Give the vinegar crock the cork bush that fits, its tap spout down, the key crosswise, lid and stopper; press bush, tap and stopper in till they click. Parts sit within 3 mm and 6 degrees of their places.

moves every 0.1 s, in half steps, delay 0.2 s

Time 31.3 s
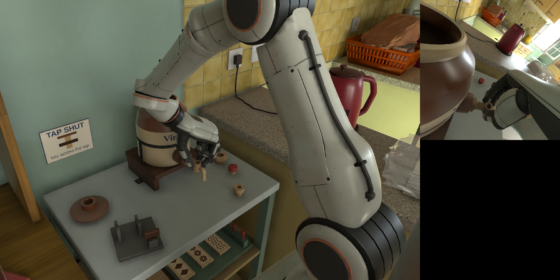C530 R496640456500600504589498545015t519547676i535581679m508585678r485561580l469559573e521514370

R502496499t502514496i498492497m500493497
R500496500t499500500i500499500m500500501
Rt500499500i500501500m500501500
Rt500499500i500502500m500502500
Rt500499499i499502499m500502499
Rt500498500i499502500m500502500
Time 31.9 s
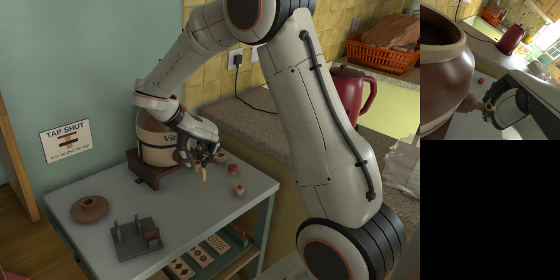C530 R496640456500600504589498545020t519544677i535584679m508587678r485561580l469559573e521514370

R499490496500508500500t501492500i500511500m500508500r500499502l501498503
R496480491500520500500t502493500i499512499m501509499r500497509l501496505
R490472480498534501500t502496500i499508499m501505499r500499507l501498507
R485470467498546501500m501500500r500499503l500499505
R478470455497554499500t501501500r500500503l501500503
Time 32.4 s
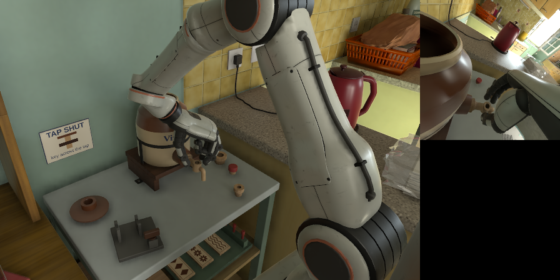C530 R494635453501600504596498527038t520537676i534596678m509596677r486559587l469556579e520514370

R471478443496556500500i500499500l501500502
R465486434496558501500r500500503l501500502
R465494428496558501500r500500503l500500503
R462502420496558501500r500500503
R460512417496558501500r500499502
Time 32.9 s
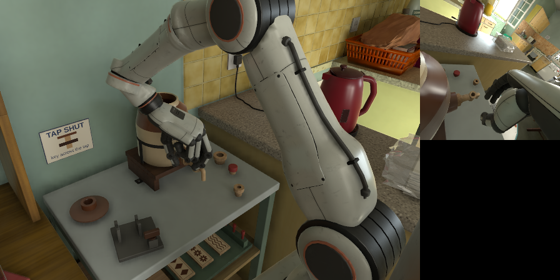C530 R485631436502600502597498475036t521538676i534595678m509595678r486558591l469556583e515518372

R461522414496558501500r500499502l501500501
R461530414496558501500
R463540412494560502500
R465546413494558502500
R471546423497550503500
